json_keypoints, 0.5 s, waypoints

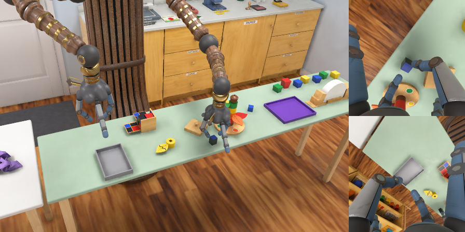R 747 -330 267, 0 0 -100, 1 100 0, 38, tips 0 -29 178, 143 0 160, 0 29 179, -146 0 158. L 830 220 62, 0 0 -100, -11 -99 0, 44, tips 0 31 178, 146 0 158, 0 -32 179, -143 0 160. Base. Camera 1812 -499 1080, -71 35 -61, 42 91 4
{"right": {"points": [747.5, -330.7, 387.3, 747.0, -359.6, 267.3, 747.4, -301.1, 267.4], "thumb": [0.0, -28.8, 178.4], "index": [143.4, -0.1, 159.9], "middle": [0.1, 29.3, 178.6], "ring": [-145.8, 0.0, 157.7]}, "left": {"points": [829.7, 220.4, 182.3, 826.5, 188.7, 62.3, 833.4, 252.1, 62.3], "thumb": [0.0, 31.1, 178.4], "index": [146.1, 0.0, 157.6], "middle": [0.0, -32.3, 178.7], "ring": [-143.5, 0.0, 159.9]}, "base": [0.0, 0.0, 0.000]}

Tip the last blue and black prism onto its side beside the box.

{"right": {"points": [747.6, -330.9, 387.2, 747.1, -359.8, 267.1, 747.5, -301.2, 267.3], "thumb": [0.0, -28.9, 178.4], "index": [147.3, -0.1, 156.0], "middle": [0.1, 28.7, 178.6], "ring": [-146.2, 0.0, 157.9]}, "left": {"points": [829.3, 219.8, 159.1, 828.4, 204.3, 39.1, 831.9, 235.5, 39.1], "thumb": [0.0, 16.1, 174.8], "index": [138.6, 0.0, 163.9], "middle": [-0.2, -13.2, 173.1], "ring": [-138.0, 0.0, 164.4]}, "base": [0.2, 0.0, 0.000]}
